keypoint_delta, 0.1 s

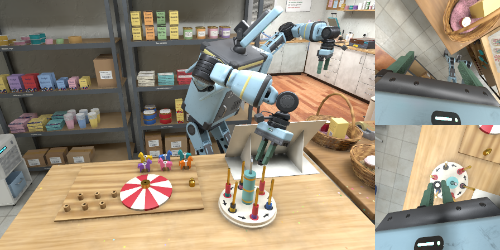R 246 471 692, -35 91 -23, -56 -1 83, 19. L 805 348 1446, 0 100 0, -69 0 -72, 110. Base. Camera 727, -1 44 90, 100 2 0

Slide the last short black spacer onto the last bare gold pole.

R499500500490500516511500484 L499499500500501500500501500 B521523500
